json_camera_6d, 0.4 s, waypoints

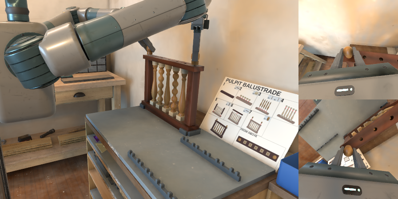R 202 -182 1009, -2 95 30, 26 -29 92, 36. L 6 -293 1340, 51 48 71, 71 22 -67, 36. Base. Camera 497, 3 -95 -30
{"right": {"position": [0.202, -0.182, 1.009], "rotation": [-0.966, -0.097, 0.240, 0.259, -0.289, 0.922], "gripper": 0.036}, "left": {"position": [0.006, -0.293, 1.340], "rotation": [0.481, -0.846, 0.230, 0.711, 0.223, -0.667], "gripper": 0.036}, "base": [0.000, 0.000, 0.000]}

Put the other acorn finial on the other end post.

{"right": {"position": [0.202, -0.182, 1.009], "rotation": [-0.966, -0.099, 0.239, 0.258, -0.290, 0.922], "gripper": 0.024}, "left": {"position": [0.006, -0.290, 1.341], "rotation": [0.481, -0.846, 0.231, 0.711, 0.222, -0.667], "gripper": 0.053}, "base": [0.000, 0.000, 0.000]}
